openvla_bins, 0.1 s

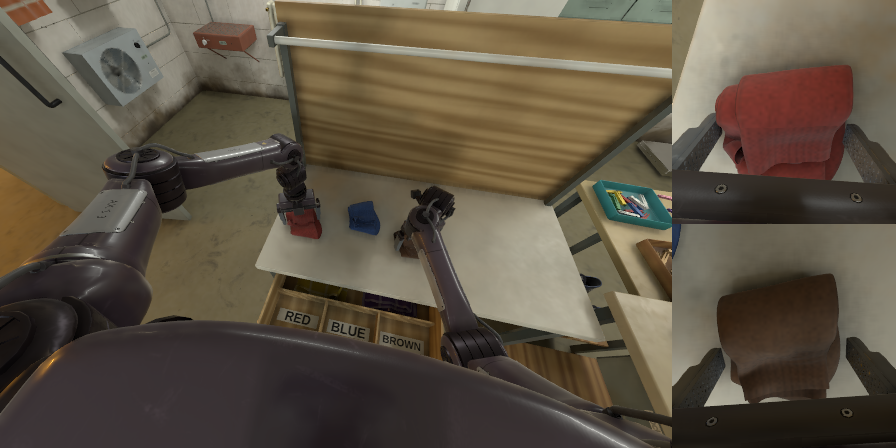R 257 60 742, 1 56 83, 96 -24 16, 109. L -123 -21 796, 1 56 83, 98 -16 10, 109. Base. Head 12 56. Camera 1478, 0 -55 -83

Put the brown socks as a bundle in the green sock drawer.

128 129 130 128 128 128 254 128 129 130 128 128 128 253 128 128 128 128 128
